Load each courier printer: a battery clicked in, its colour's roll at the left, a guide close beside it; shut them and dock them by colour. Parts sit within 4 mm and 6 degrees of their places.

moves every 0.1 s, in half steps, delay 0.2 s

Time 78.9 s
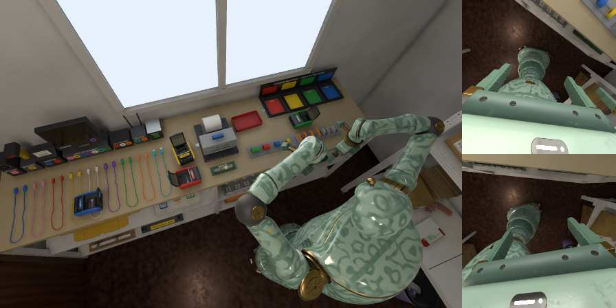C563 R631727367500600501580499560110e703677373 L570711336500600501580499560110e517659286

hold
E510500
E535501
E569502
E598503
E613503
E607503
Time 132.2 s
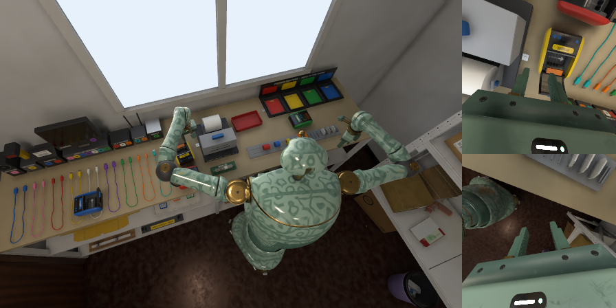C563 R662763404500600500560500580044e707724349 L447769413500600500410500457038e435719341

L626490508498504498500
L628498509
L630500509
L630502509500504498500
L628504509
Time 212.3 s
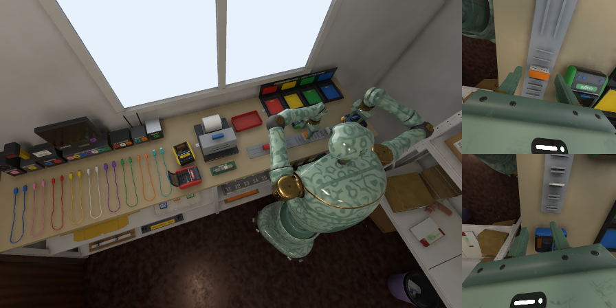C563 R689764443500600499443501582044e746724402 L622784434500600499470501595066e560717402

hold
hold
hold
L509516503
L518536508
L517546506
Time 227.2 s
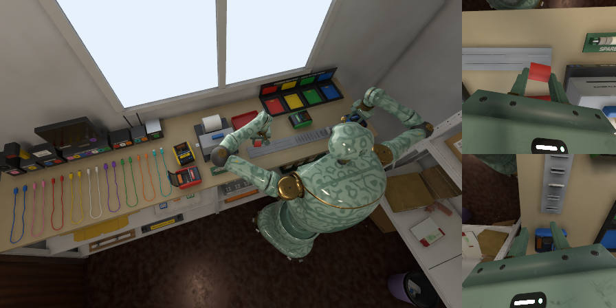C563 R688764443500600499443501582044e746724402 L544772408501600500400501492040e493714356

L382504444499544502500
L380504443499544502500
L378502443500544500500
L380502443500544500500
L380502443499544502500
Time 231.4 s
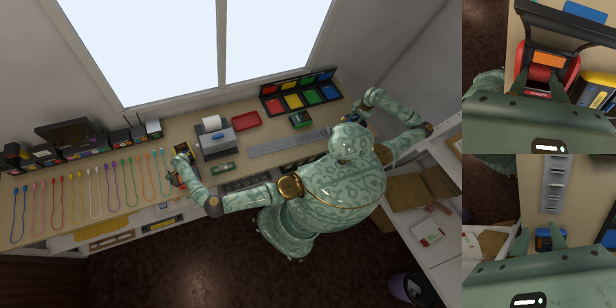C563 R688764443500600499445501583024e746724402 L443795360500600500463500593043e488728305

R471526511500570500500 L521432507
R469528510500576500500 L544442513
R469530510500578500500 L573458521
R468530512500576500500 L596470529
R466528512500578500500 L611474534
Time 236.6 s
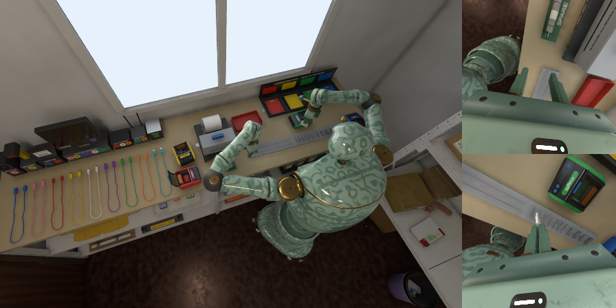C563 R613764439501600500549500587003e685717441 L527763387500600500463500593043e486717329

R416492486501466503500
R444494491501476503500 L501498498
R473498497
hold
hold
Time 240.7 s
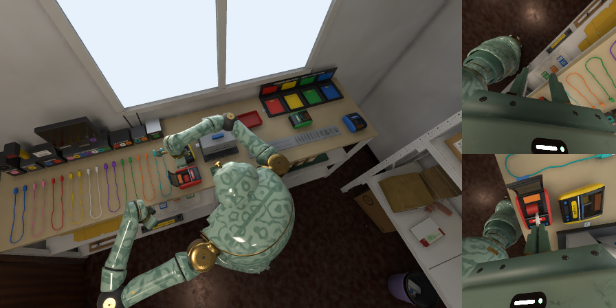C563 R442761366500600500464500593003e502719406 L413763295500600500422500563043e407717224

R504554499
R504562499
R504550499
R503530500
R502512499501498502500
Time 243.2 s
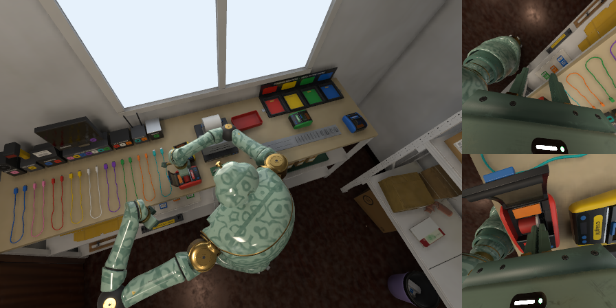C563 R441791365500600500464500593003e502741405 L414763295500600500422500563043e407717224

R501510502500500500510
R501506502500500500509
hold
hold
R500500500
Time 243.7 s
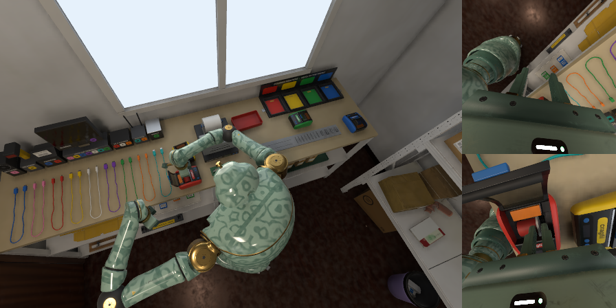C563 R441794366500600500464500593012e503743405 L414763296500600500422500563043e407717224

R500490500
R500474500
R500448497
R499428493500500500532
R494420484
R492424478
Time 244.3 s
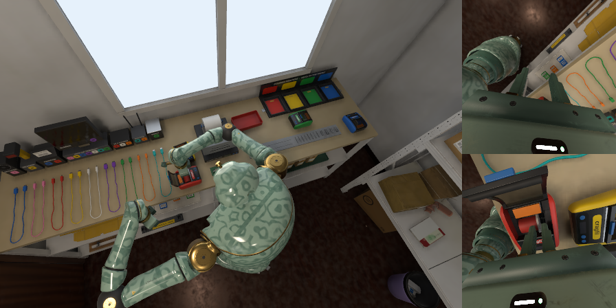C563 R441789365500600500464500593012e502739405 L414763296500600500422500563043e407717224

R493444482e487464488
R496468490
R498486494
hold
hold
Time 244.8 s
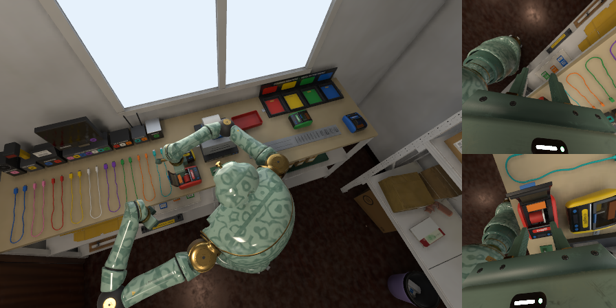C563 R439772362500600500464500593044e499727403 L414763295500600500422500563043e407717224

R503500500
hold
hold
hold
R481498490
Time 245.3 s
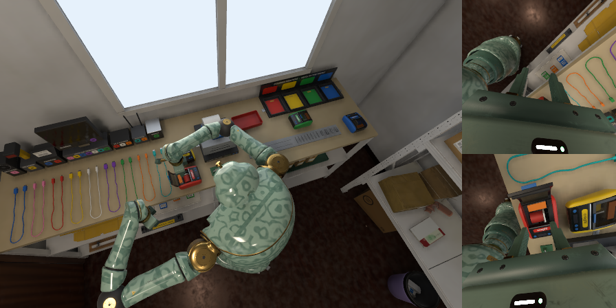C563 R439772361500600500464500593044e498727403 L414763296500600500422500563043e407717224

R457496481
R430494471
R413496464
R421504468
R445514476
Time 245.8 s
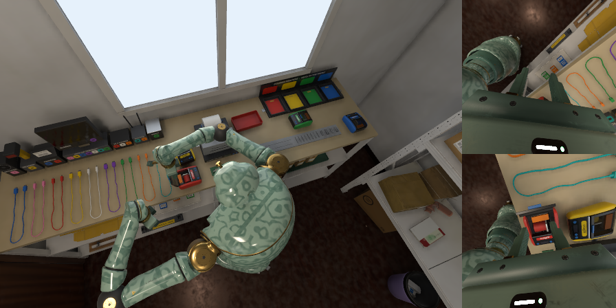C563 R428771357501600500464501593044e492726395 L414763296500600500422500563043e407717224

R474532488
R500542500
R529532512
R552514521
R568504526
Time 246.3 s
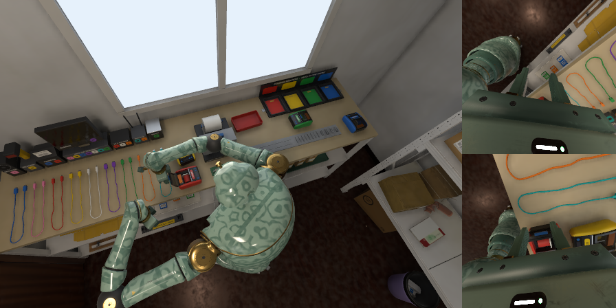C563 R419778353501600500464500593044e485730382 L414763296500600500422500563043e407717224

R572506528
R569518525e547520560
R565530523
R554538519
R543542516
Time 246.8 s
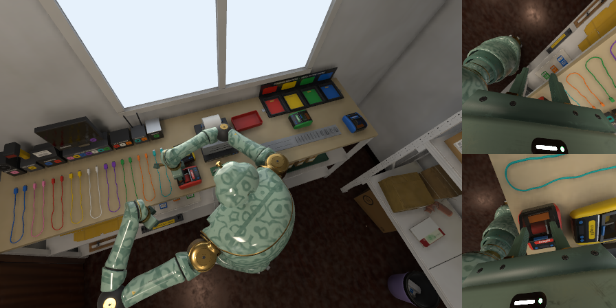C563 R436782360499600500464500593044e496733399 L414763296500600500422500563043e407717224

R528540510
R515534505
R507528502
R506530500
hold
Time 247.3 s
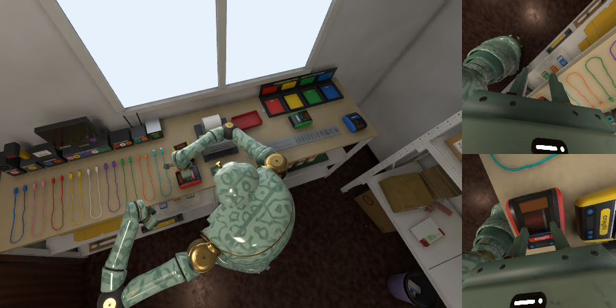C563 R444790363499600500464499593044e503740406 L414762295500600500422500563043e407717224

R506530500
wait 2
R504516502499500498500
R504500502497500503500
R504482502494500511500
R504468502490500525540e538516528
R503474500484500540540e561546534
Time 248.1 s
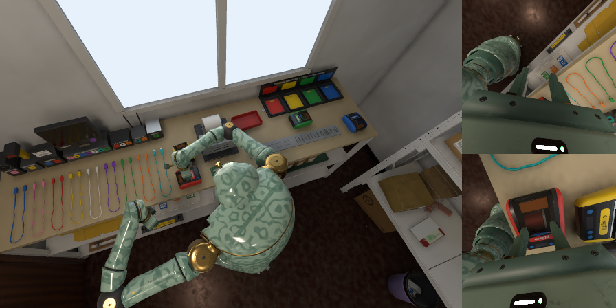C563 R444790363498600500464499593044e504740407 L413763295500600500422500563043e407717224

R500492500483500547540
R500500503485500537528
R500500500491500523500
R499500498496500511500
R500500497498500504500
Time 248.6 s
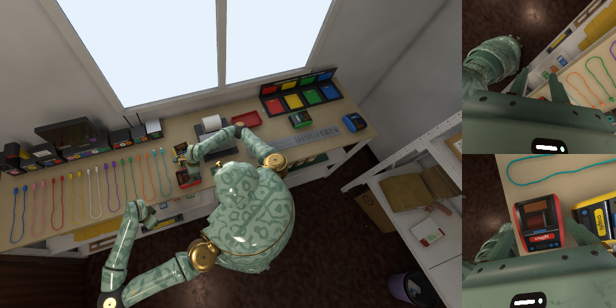C563 R445786363467594487464500593110e519751414 L414762296500600500422500563043e407717224

R500500500
hold
hold
hold
hold
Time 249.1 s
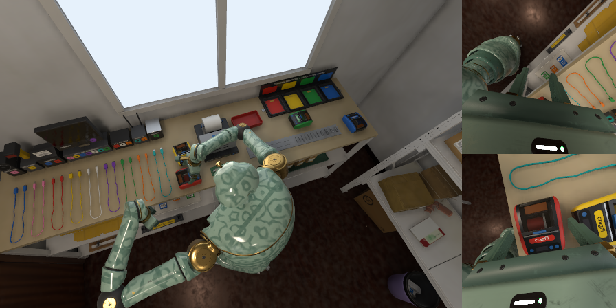C563 R444786363462591485464500593110e521754414 L414762296500600500422500563043e407717224

R502516499500502500500
R500532497
R500540497
R502540499
R502536499
R500530500
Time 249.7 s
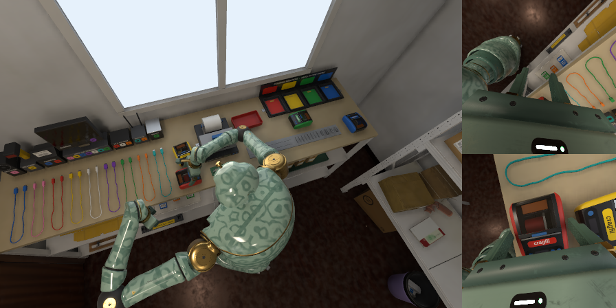C563 R444792363462591486464500593110e522757413 L414763296500600500422500563043e407717224

R500520500
R502510499
hold
hold
R500498500500500500488
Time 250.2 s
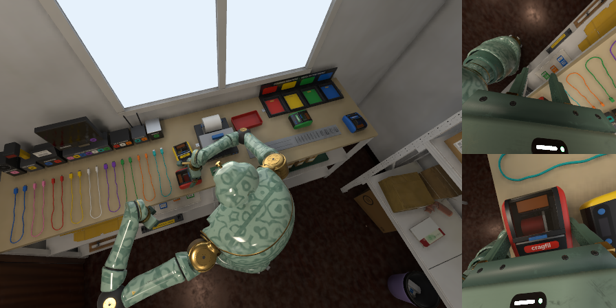C563 R444799363462591485464500593110e524761412 L414763296500600500422500563043e407717224

hold
hold
hold
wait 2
R501484502
R501464502
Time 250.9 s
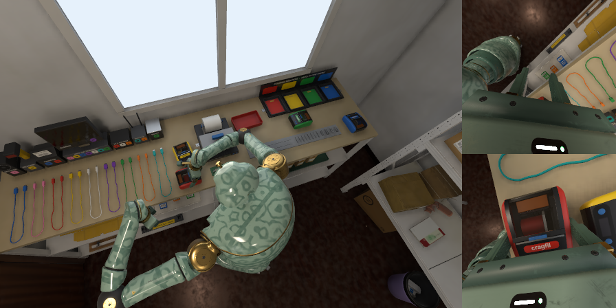C563 R444799363462591485464500593108e524762412 L414763296500600500422500563043e407717224

R502432499
R502404499
R504382502e479428518
R511376509500504500500
R529384528500510503500
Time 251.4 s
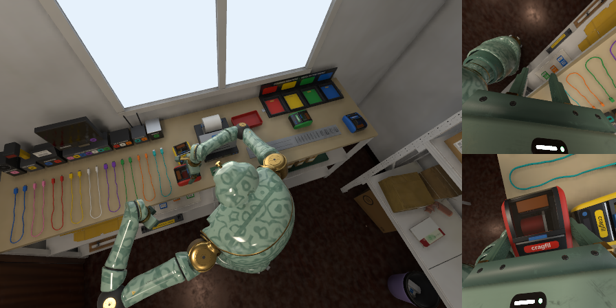C563 R444783363462592486465500593108e521753415 L414763296500600500422500563043e407717224

R551396546500516503500
R568410563500522500500
R577424573500526500500
R584442581500528500500
R589458587500530500500e616476524
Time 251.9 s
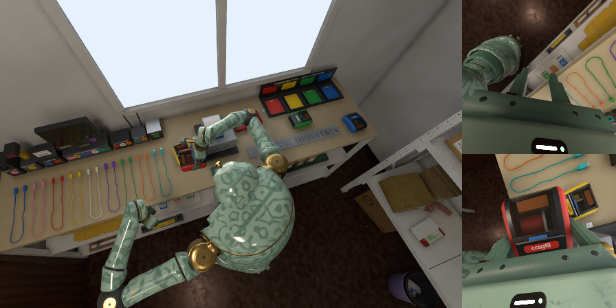C563 R456756374460591491478500597108e528732423 L414763296500600500422500563043e407717224

R593476589500530500500
R596492592502530499500
R597498590502532499500
R596496592500532500500
R597496590500532500500
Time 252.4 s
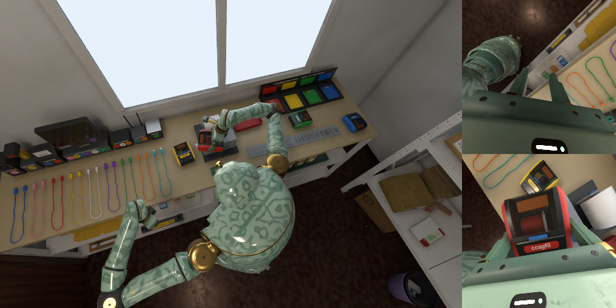C563 R480749398459591502505500600108e560725428 L414763296500600500422500563043e407717224

R599498592502532499500
R599498592502532499500
R596498592500532500500
R596498592500532500500
R599500592500532500500
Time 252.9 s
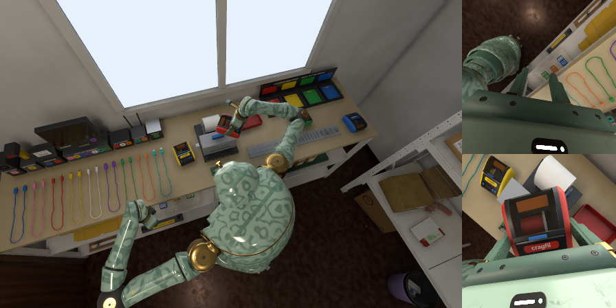C563 R505749423461591513533500594108e592724419 L414763296500600500422500563043e407717224

R597506590502532499500
R596514589502532499500
R594518590500532500500e540494460
R596518589500532500500e531502468
R596518589502532499500
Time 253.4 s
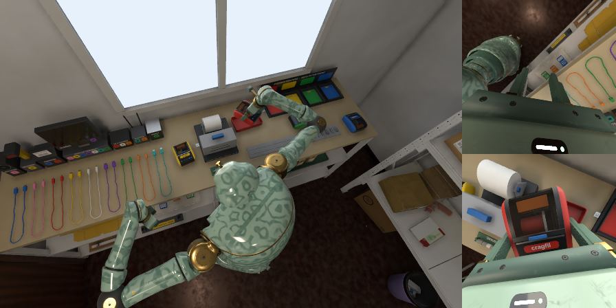C563 R531752448467591523559501581108e611721405 L414763296500600500422500563043e407717224

R597518590503532500500
R596518589503532500500
R596518589502532499500
R596520589500530500500
R595522587501530502500
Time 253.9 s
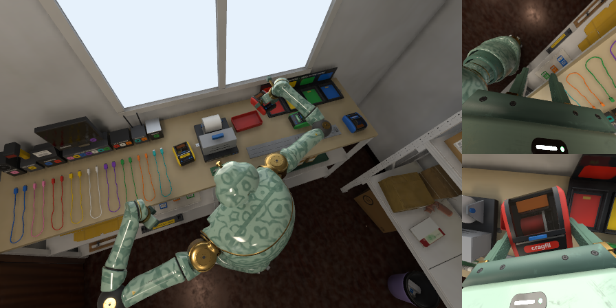C563 R556758472475591532580501560108e616721400 L414762296500600500422500563043e407717224

R587538581503530500500e485512519
R576556569502526499500
R557574554502520499500
R543580540502514499500
R527562525502508499500
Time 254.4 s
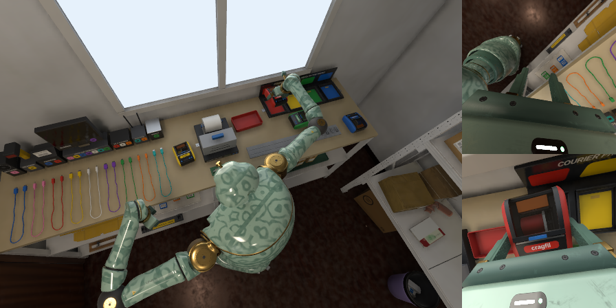C563 R579770494484592537592501538108e613723404 L414763296500600500422500563043e407717224

R515536511500506500500
R505514503
hold
hold
hold
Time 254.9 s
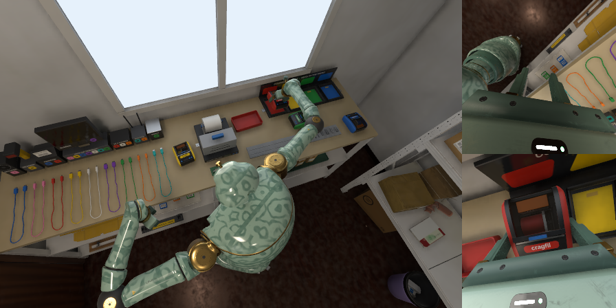C563 R585782498487592538595500532108e610725407 L414762296500600500422500563043e407717224

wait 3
R499494498
hold
hold
R500496497
hold
R500498500
R498512504
R497528508
R496538511
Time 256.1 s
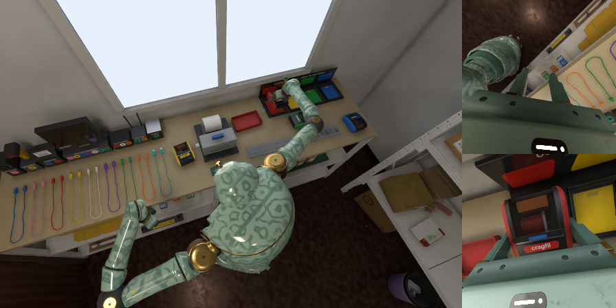C563 R584782498487592538595500532108e610725407 L414762296500600500422500563043e407717224

R497542508503498500500
R500536503
R502526499
R503518497
R500512497
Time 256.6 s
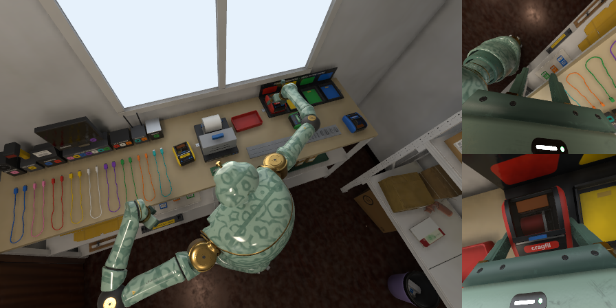C563 R583793501486591539594500534108e606727410 L414763296500600500422500563043e407717224

hold
hold
hold
R500496500
hold
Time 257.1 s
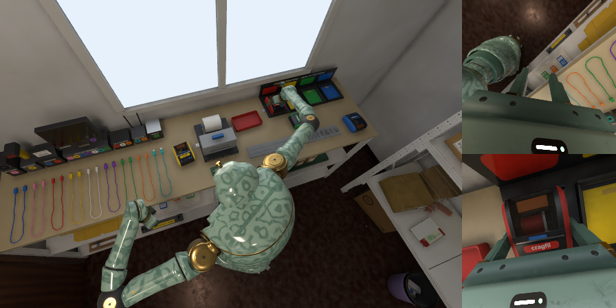C563 R583796501486591539594500534108e606727410 L414763296500600500422500563043e407717224

hold
R500498497500500500510
hold
R502496499
R500484500
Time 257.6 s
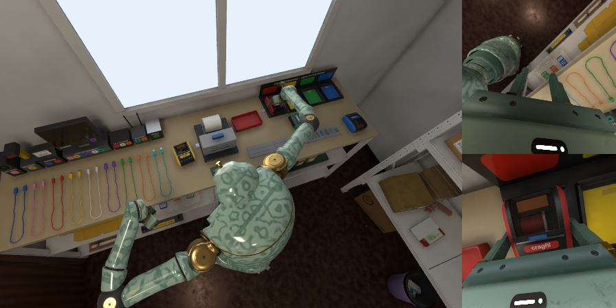C563 R583796501486591538594500533110e606727410 L414762296500600500422500563043e407717224

R500468500
R500438500
R500414497
R488404489
R470410478497500500500
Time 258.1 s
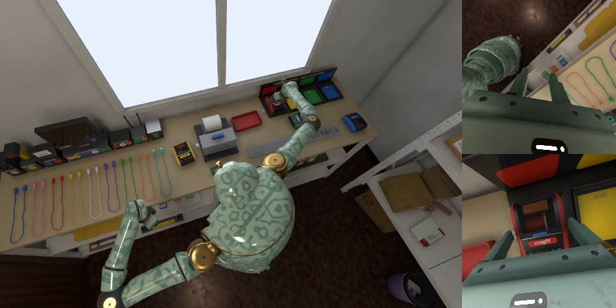C563 R583786501486591539594500533110e607726409 L414763296500600500422500563043e407717224

R444436464496498498500
R419460446
R401478435496498498500e506502498
R396484429496498498500
R391486430494496500500
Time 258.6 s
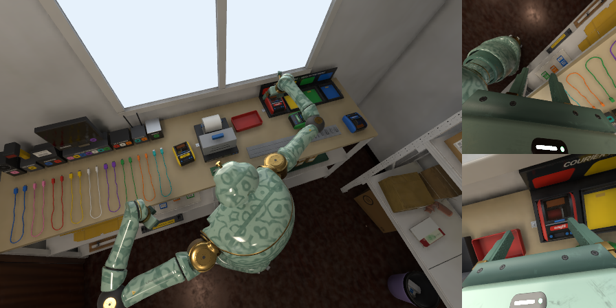C563 R569768491487592537594500534110e610723407 L414763296500600500422500563043e407717224

R393490429493496498500
R391490430
R393490429494498500500
R392490427493496498500
R392490427493496498500
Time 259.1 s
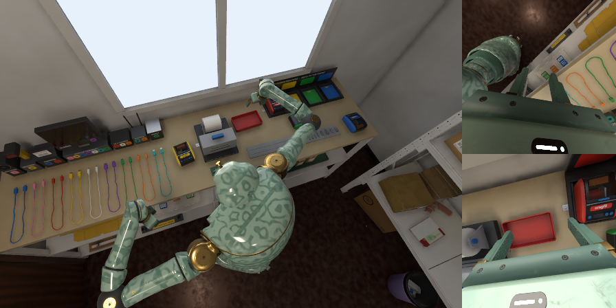C563 R541764473488593534593499536110e606724410 L414763296500600500422500563043e407717224

R393488429
R394486430494498500500e426504540
R394486430494496500500
R396486432496496498500
R394488430496498498500
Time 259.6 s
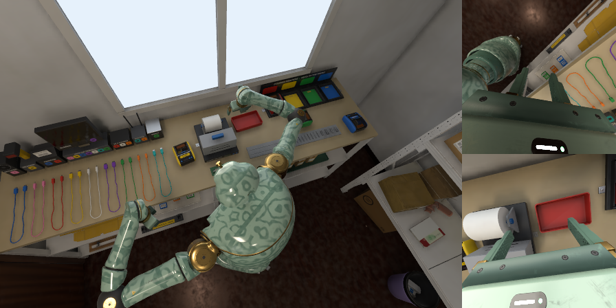C563 R512761454488595529593500538110e590727420 L414762296500600500422500563043e407717224

R394486430494498500500
R394488430494498500500
R396488432496498498500
R394492430496496498500
R394496430496496501500
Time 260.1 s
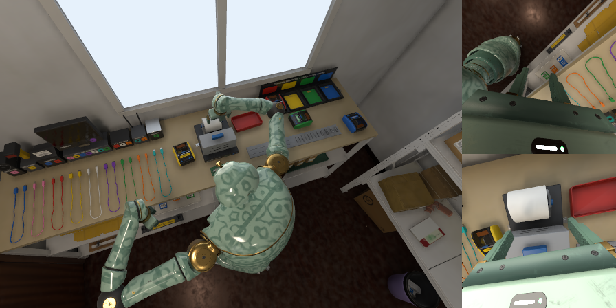C563 R483757435489596525592500540110e563724428 L414763296500600500422500563043e407717224

R394500430496498501500
R397506431494498500500
R398522432494496500500
R405542437e403528462
R420570448497498500500
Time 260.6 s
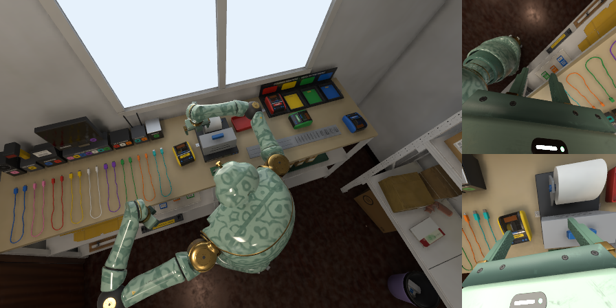C563 R455758416491597521591500542110e532719424 L414763296500600500422500563043e407717224

R434592457
R447600467498498501500
R459592475498498501500
R474566483
R486540491
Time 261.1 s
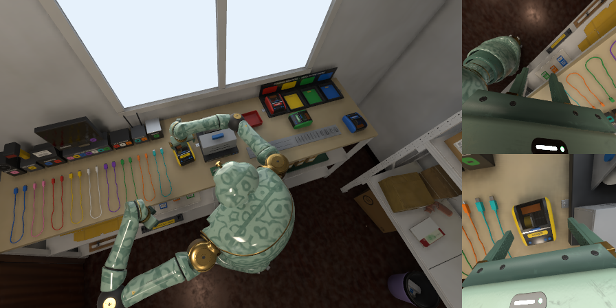C563 R437776405492598519590499543110e512731414 L414763296500600500422500563043e407717224

R496518498
R500506500
hold
hold
hold
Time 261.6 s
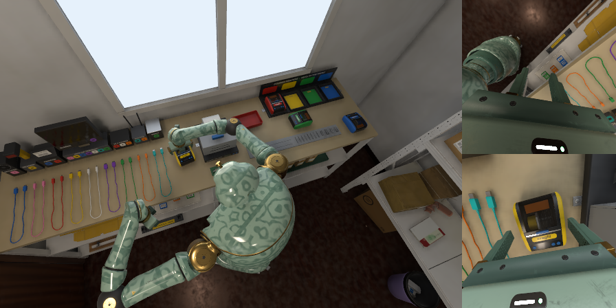C563 R433786402491598519590500544110e508737411 L414763296500600500422500563043e407717224

hold
hold
R503500500
hold
R501500502
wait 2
R505514496
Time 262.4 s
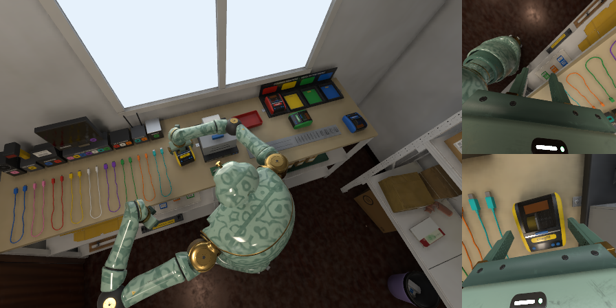C563 R433787402491598519590500544110e509737411 L414763296500600500422500563043e407717224

R509530495500498500500
R507538496
R503538497
R502534499
R502528499
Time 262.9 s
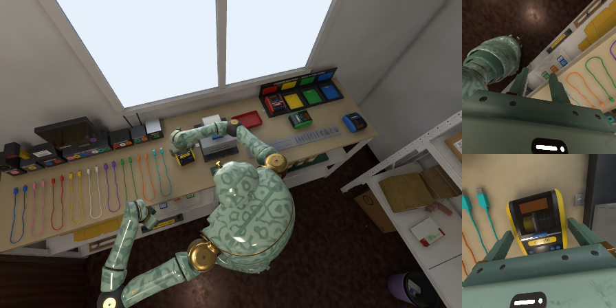C563 R434793402491598519589500545110e510740411 L414763296500600500422500563043e407717224

R502520499
R502510499
R500502500
hold
hold
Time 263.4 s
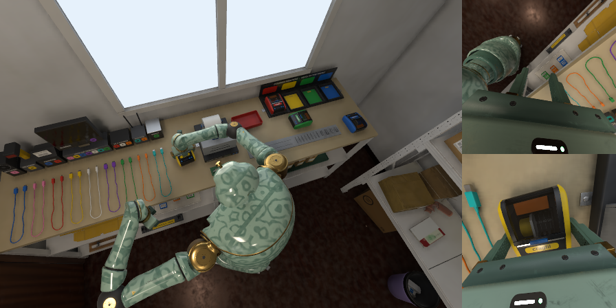C563 R434799401491598519589500545110e510744410 L414763296500600500422500563043e407717224

R502498499500500500488
hold
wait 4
R500484500
R500466500
R500438500
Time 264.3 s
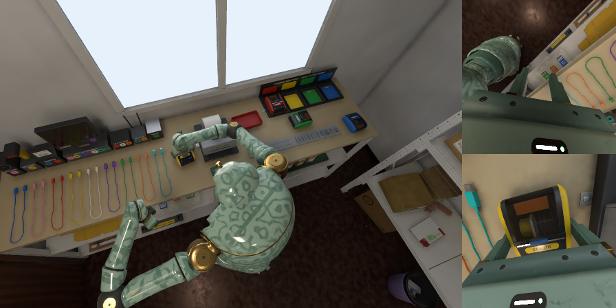C563 R434799401491598519589500545107e510744410 L414763296500600500422500563043e407717224

R502410499
R503388503
R506380510
R515380529500502500500e513436512
R524390548e522444516
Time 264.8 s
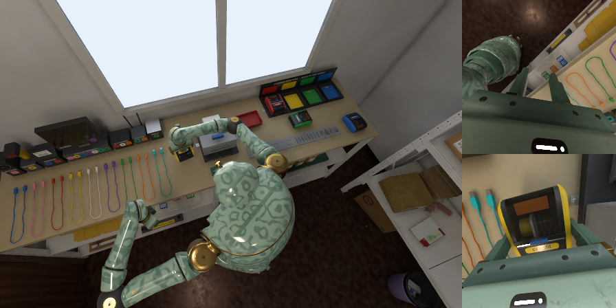C563 R434781402491598519590500545107e509734412 L414763296500600500422500563043e407717224

R535412570500504500500
R542434588500508500500
R548454601501508502500
R551470607501508502500
R553490610500508500500
